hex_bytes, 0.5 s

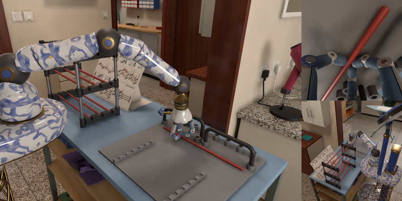R 149 556 887, 8 99 7, 73 -11 67, 8, tips 0 -19 132, 7 5 134, -7 5 134. Base. Camera 1366, 1 40 92, 100 -2 0

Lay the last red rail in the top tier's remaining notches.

7FF80F775800800800FB480089878C73E7937418B7790743800800800
